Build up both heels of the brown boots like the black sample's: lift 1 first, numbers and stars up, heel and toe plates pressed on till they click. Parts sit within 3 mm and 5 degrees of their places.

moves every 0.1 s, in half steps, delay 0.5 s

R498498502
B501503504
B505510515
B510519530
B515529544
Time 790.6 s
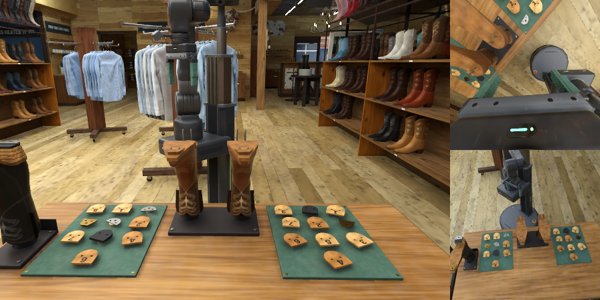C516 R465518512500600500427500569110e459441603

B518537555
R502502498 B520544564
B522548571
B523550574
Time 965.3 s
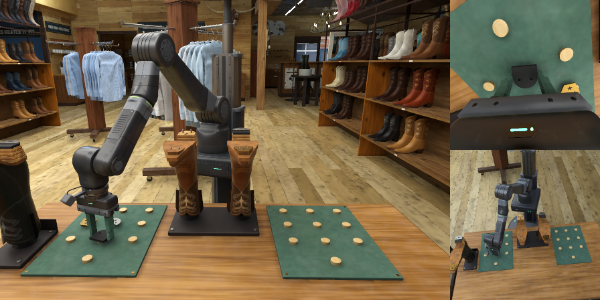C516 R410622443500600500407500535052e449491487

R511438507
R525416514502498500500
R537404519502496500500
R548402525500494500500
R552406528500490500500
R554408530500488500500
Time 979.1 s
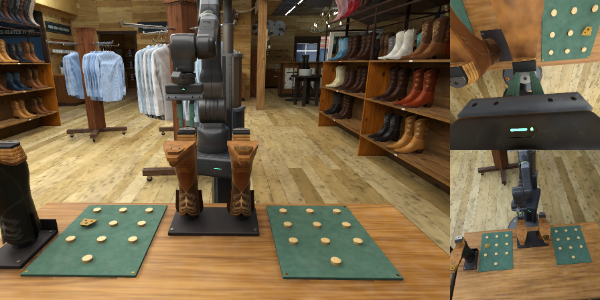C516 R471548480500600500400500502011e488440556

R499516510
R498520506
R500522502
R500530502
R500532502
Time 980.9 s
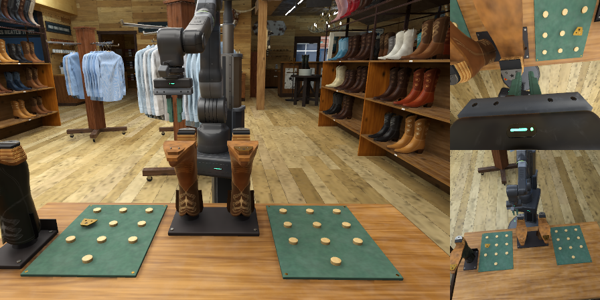C516 R460544480501600500400501503025e486441556

R433584489498506502500
R433584487498506502500
R433584487498506502500
R435584489498506502500
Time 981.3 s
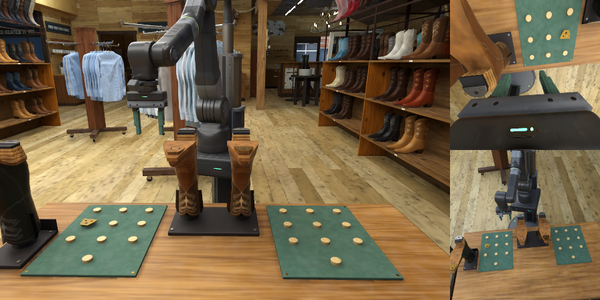C516 R441555477500600499400500507060e479443543

R435584489
R435584489498504502500
R435584489
R435584489
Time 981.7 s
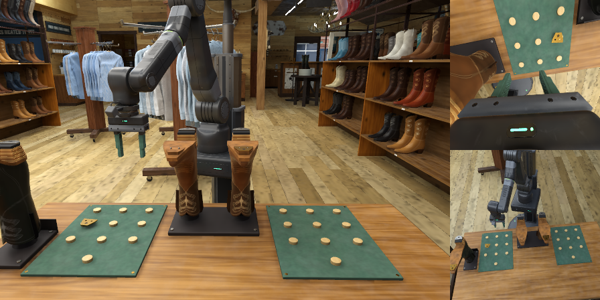C516 R426573474500600499401500511060e468450527

R437582489500502500500
R441576488
R447568490
R459552493
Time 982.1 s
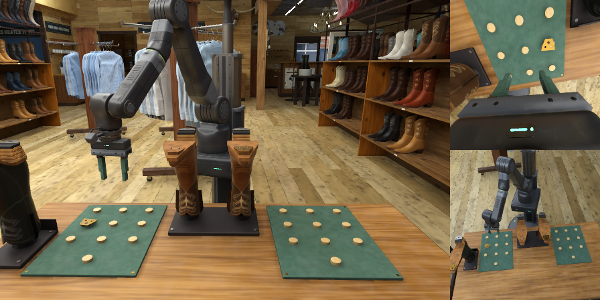C516 R411591471499600499401499515060e455461514

R474536496
R488516499
R496504500
hold
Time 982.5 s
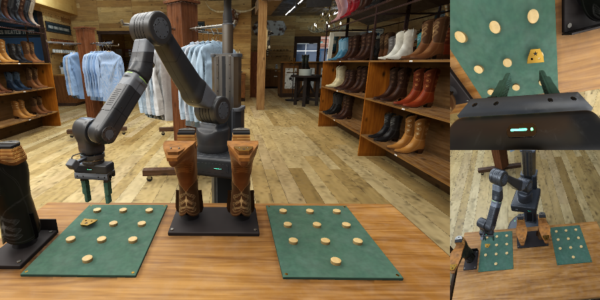C516 R398609469500600499401500516060e442476504

hold
hold
hold
R504498502
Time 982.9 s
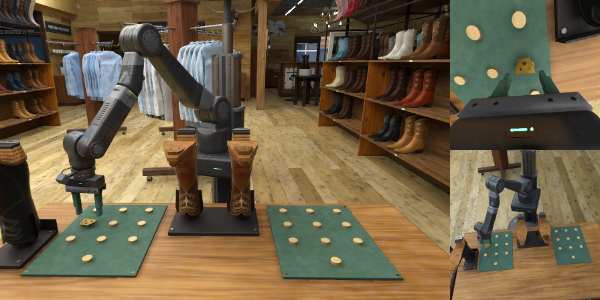C516 R391617467499600499401500516060e436483500

hold
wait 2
R502510500
R502522500502502498500
R502526500
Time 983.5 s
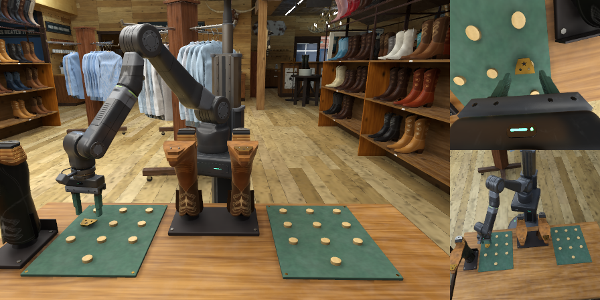C516 R391617467499600499401499516060e436483500

R500518500
R500508502
hold
R502498502
R502498502500500500476
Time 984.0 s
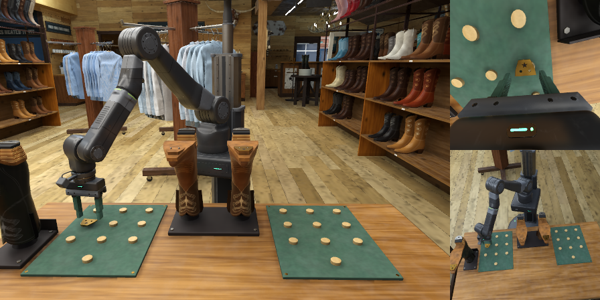C516 R391620467500600500401500517060e435485499

hold
hold
hold
R502496500
R504476500
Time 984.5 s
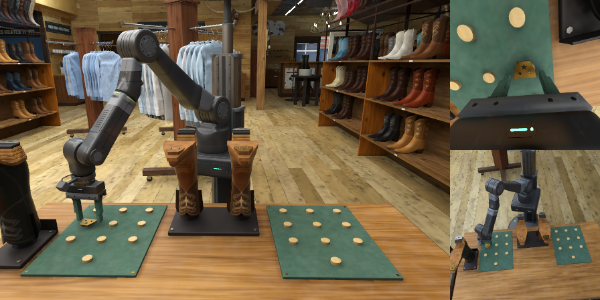C516 R391622467500600500401500517060e434487498

R506452498
R519428489
R534416477500498500500
R550412468500496500500
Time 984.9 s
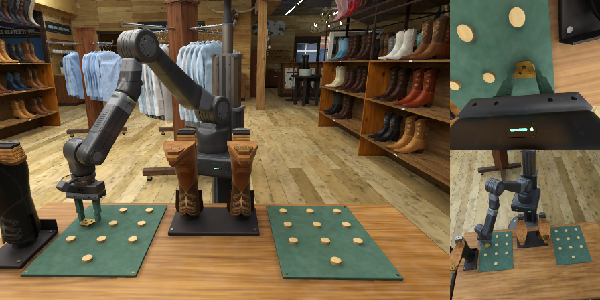C516 R391622467500600500401500517047e434487498

R558416464502496500500
R561420461502496500500
R561422459500494500500
R563422459498494500500
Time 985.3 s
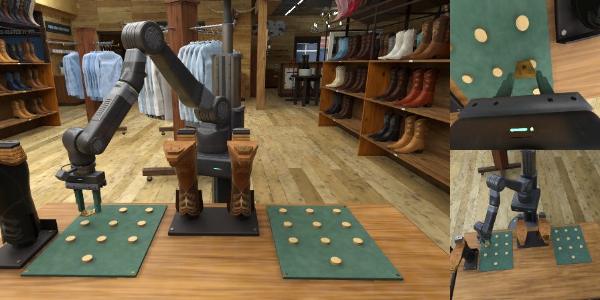C516 R393611465500600499401500517047e438481501

R563422459500494500500
R565424459500494498500
R565424459500492498500
R565424459500492500500
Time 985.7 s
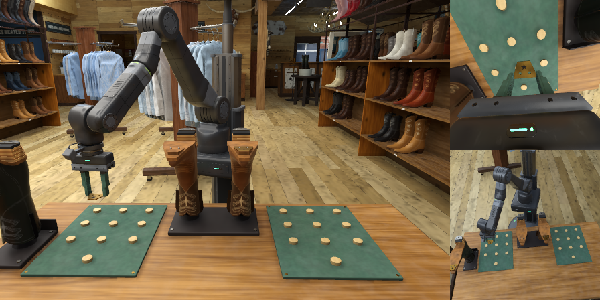C516 R405594457500600500401500514047e450471504

R565424459500494500500
R565426459500494500500
R565428459
R569430461500496498500
